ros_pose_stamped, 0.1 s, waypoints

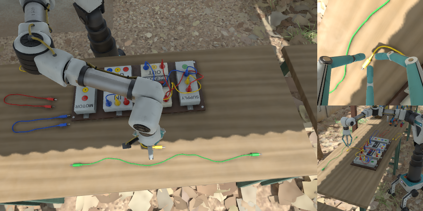R 735 -352 55, 0 0 -100, -72 70 0, 25, tips 0 -19 199, 16 10 200, -17 9 200. Base. Camera 917 -498 876, -30 33 -90, 76 65 -2
pose: {position: {x: 0.7349, y: -0.3517, z: 0.0549}, orientation: {x: 0.388, y: -0.922, z: -0.001, w: 0.001}}
gripper: {position: 0.0252}
thumb: {thumb_x: 0.0000, thumb_y: -0.0188, thumb_z: 0.1994}
index: {index_x: 0.0164, index_y: 0.0096, index_z: 0.1996}
middle: {middle_x: -0.0166, middle_y: 0.0094, middle_z: 0.1998}
base: {forward: 0.0000, left: 0.0000, turn_left: 0.000}

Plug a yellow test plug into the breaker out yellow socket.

pose: {position: {x: 0.7414, y: -0.3281, z: 0.0228}, orientation: {x: 0.388, y: -0.922, z: -0.001, w: 0.002}}
gripper: {position: 0.0249}
thumb: {thumb_x: 0.0000, thumb_y: -0.0185, thumb_z: 0.1997}
index: {index_x: 0.0168, index_y: 0.0091, index_z: 0.2000}
middle: {middle_x: -0.0161, middle_y: 0.0100, middle_z: 0.2002}
base: {forward: -0.0004, left: 0.0000, turn_left: -0.001}
